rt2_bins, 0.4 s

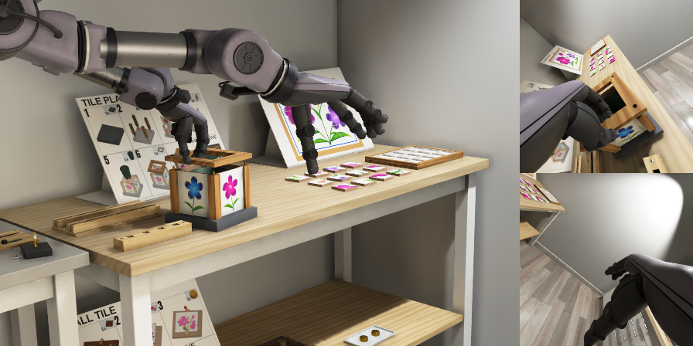R 299 -290 273, 39 -7 -92, 86 39 33, 96, tips 15 -12 123, 26 105 124, 5 106 125, -16 106 122, -40 102 103. L 174 319 159, 0 0 -100, -76 -65 0, 19, tips 15 -29 124, 22 -63 125, 5 -63 125, -12 -43 56, -28 -40 50. Base. Camera -108 -1420 494, 24 95 -21, 97 -25 -3

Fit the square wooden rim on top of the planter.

0 128 128 128 128 128 128 0 128 128 128 128 128 128 128 128 128 128 128 128 128 128 128 129 128 126 128 126 128 245 128 128 128 128 128 128 128 128 128 128 128 128 128 128 128 128 128 128
